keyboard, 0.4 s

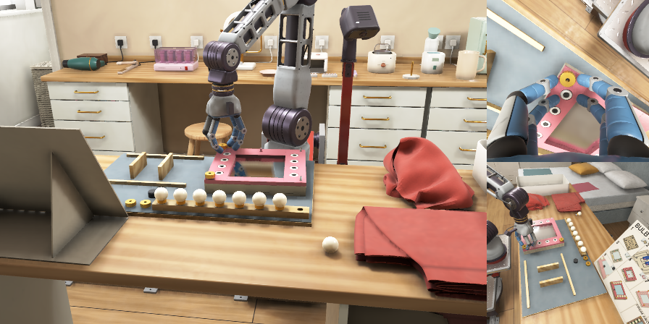R -61 445 1248, 0 100 1, 90 0 44, 28, tips 18 -22 146, 18 22 147, -18 22 146, -18 -22 146. Base. Camera 1314, -1 37 93, 100 2 0

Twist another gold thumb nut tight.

> f1 x4 thumb 0 3 0 index 0 -3 0 middle 0 -2 0 ring 0 2 0
